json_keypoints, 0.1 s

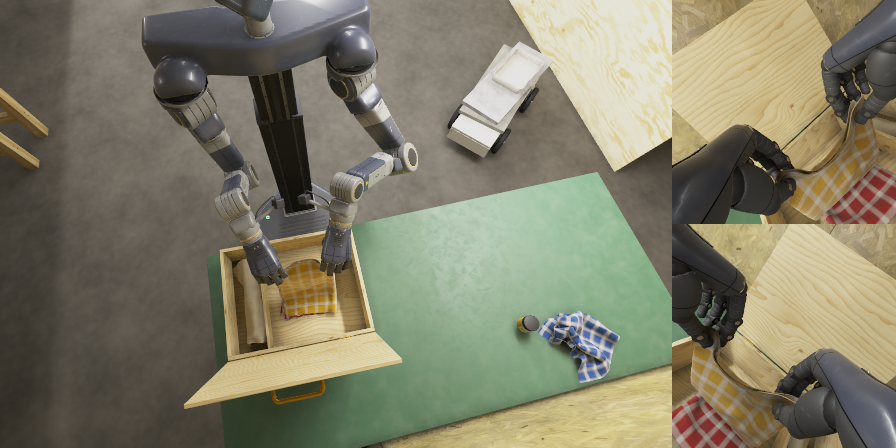R 494 -80 1084, 17 16 -97, 96 21 20, 0, tips 16 43 123, 22 57 125, 5 58 125, -12 52 122, -28 54 109. L 500 48 1085, 15 -18 -97, -93 30 -20, 0, tips 16 -43 123, 22 -58 126, 4 -56 125, -13 -51 122, -28 -53 109. Base. Camera 787 15 2060, -38 8 -92, 22 98 0
{"right": {"points": [473.6, -99.2, 1200.6, 484.5, -81.6, 1081.9, 503.7, -77.5, 1086.0], "thumb": [16.2, 43.2, 122.8], "index": [21.6, 57.1, 125.3], "middle": [4.6, 57.6, 125.2], "ring": [-12.3, 51.8, 121.8], "little": [-27.8, 53.7, 108.9]}, "left": {"points": [482.3, 69.3, 1201.6, 491.0, 51.1, 1082.9, 509.7, 45.1, 1086.9], "thumb": [16.4, -42.7, 122.9], "index": [21.9, -57.8, 125.5], "middle": [4.1, -56.0, 124.8], "ring": [-12.6, -51.3, 121.7], "little": [-28.0, -53.3, 109.4]}, "base": [0.0, 0.0, 0.000]}

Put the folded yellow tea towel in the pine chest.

{"right": {"points": [457.8, -98.5, 1188.5, 466.9, -80.6, 1069.8, 486.1, -76.5, 1073.6], "thumb": [17.4, 59.1, 116.0], "index": [20.0, 46.9, 121.2], "middle": [4.7, 52.4, 123.0], "ring": [-12.3, 52.6, 121.7]}, "left": {"points": [465.7, 69.7, 1188.6, 473.5, 51.8, 1069.8, 492.2, 45.7, 1073.6], "thumb": [17.7, -58.5, 116.4], "index": [20.1, -45.9, 121.1], "middle": [4.3, -51.1, 122.7], "ring": [-12.7, -51.2, 121.7], "little": [-27.9, -53.3, 109.4]}}
